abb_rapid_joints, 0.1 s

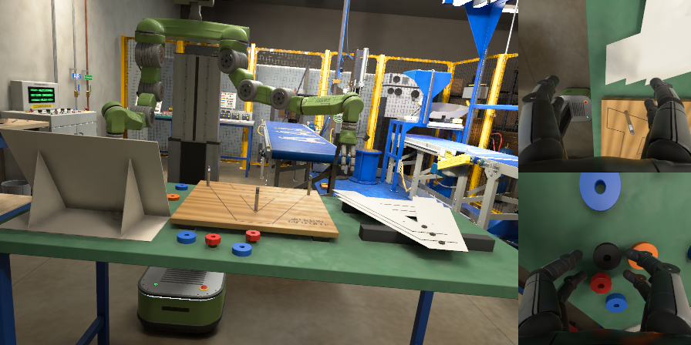R joints 0 -10 45 67 135 127 80, 483 -196 42, -1 0 -100, 58 81 -1, 60, tips 18 -39 147, 18 37 146, -18 37 146, -18 -37 146. L joints 60 42 28 27 139 120 -102, 376 711 153, 0 0 -100, 100 -2 0, 126, tips 18 74 147, 18 -74 147, -18 -74 147, -18 74 147. Torso joints 825. Base. Camera 1782 347 402, -98 1 -21, -1 100 8
T_ROB_R: MoveAbsJ [-0.1,-10.1,45.0,66.6,134.6,127.3,80.4], vmax, fine, tool0;
T_ROB_R: g_MoveTo 60.0;
T_ROB_R: Set_thumb [18.4,-39.0,146.8];
T_ROB_R: Set_index [18.4,37.0,146.5];
T_ROB_R: Set_middle [-18.4,37.0,146.5];
T_ROB_R: Set_ring [-18.4,-37.0,146.5];
T_ROB_L: MoveAbsJ [60.1,42.0,28.2,27.2,139.0,120.0,-102.1], vmax, fine, tool0;
T_ROB_L: g_MoveTo 126.1;
T_ROB_L: Set_thumb [18.4,74.0,146.6];
T_ROB_L: Set_index [18.4,-74.1,146.5];
T_ROB_L: Set_middle [-18.4,-74.1,146.5];
T_ROB_L: Set_ring [-18.4,74.1,146.5];
Set_torso [824.8];
Set_base [0.0,0.0,0.0];

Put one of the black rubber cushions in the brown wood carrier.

T_ROB_R: MoveAbsJ [-0.1,-9.5,43.0,66.6,136.2,124.7,82.0], vmax, fine, tool0;
T_ROB_R: g_MoveTo 53.8;
T_ROB_R: Set_thumb [18.4,-34.0,146.8];
T_ROB_R: Set_index [18.4,34.0,146.5];
T_ROB_R: Set_middle [-18.4,34.0,146.5];
T_ROB_R: Set_ring [-18.4,-34.0,146.5];
T_ROB_L: MoveAbsJ [60.1,42.0,28.1,27.1,139.1,120.0,-102.1], vmax, fine, tool0;
Set_base [0.0,0.1,0.0];
